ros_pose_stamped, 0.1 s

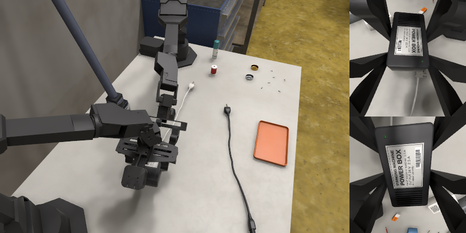R 261 -224 115, 0 6 -100, 99 17 1, 60. L 253 -176 116, 11 -76 -64, -99 -16 2, 60. Camera 449 -521 700, -25 63 -74, 93 37 0
right_pose: {position: {x: 0.2608, y: -0.2244, z: 0.1146}, orientation: {x: -0.646, y: -0.763, z: -0.023, w: 0.021}}
right_gripper: {position: 0.0596}
left_pose: {position: {x: 0.2527, y: -0.1764, z: 0.1162}, orientation: {x: 0.692, y: -0.585, z: 0.316, w: 0.279}}
left_gripper: {position: 0.0603}

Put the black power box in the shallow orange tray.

right_pose: {position: {x: 0.2610, y: -0.2242, z: 0.1148}, orientation: {x: -0.645, y: -0.763, z: -0.022, w: 0.021}}
right_gripper: {position: 0.0660}
left_pose: {position: {x: 0.2527, y: -0.1764, z: 0.1154}, orientation: {x: 0.692, y: -0.585, z: 0.316, w: 0.280}}
left_gripper: {position: 0.0503}
